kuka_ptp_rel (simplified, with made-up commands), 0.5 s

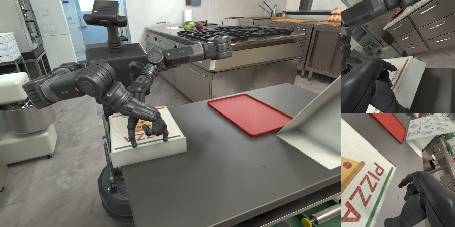R joints 108 14 -76 55 104 -71 -44, 661 -2 933, 16 -1 -99, 14 99 2, 51, tips 15 2 125, 15 92 125, 6 44 74, -10 40 66, -21 39 59. L joints 121 43 -93 139 60 -53 63, 400 3 917, 18 -21 -96, -63 72 -28, 71, tips 16 12 123, 16 -103 125, 6 -44 74, -10 -40 66, -21 -39 60. Torso joints 146. Base. Camera 1168 -99 1279, -85 28 -46, 34 94 -6

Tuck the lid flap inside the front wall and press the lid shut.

R: PTP_REL {A1 -2.41, A2 -1.08, A3 0.25, A4 -1.49, A5 1.41, A6 -1.89, A7 -0.34}
L: PTP_REL {A1 4.32, A2 -2.17, A3 0.15, A4 -4.16, A5 9.88, A6 -0.76, A7 -4.50}
L: GRIP(70.2)
L: SET_thumb({thumb_x 0.0, thumb_y 1.0, thumb_z -0.1})
